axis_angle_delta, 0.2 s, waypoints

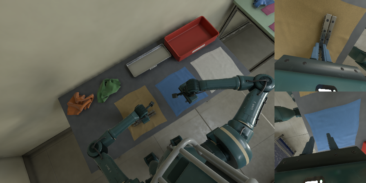R 341 -262 143, 0 0 -100, 100 0 0, 42. L 391 15 37, 0 -1 -100, -100 1 0, 11. Base. Camera 220 53 1133, 30 -8 -95, -51 -85 -9

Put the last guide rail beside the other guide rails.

right position: 0.0 0.2 -0.1
left rotation: -0.05 -0.17 0.98 0.5; gripper: 2.6
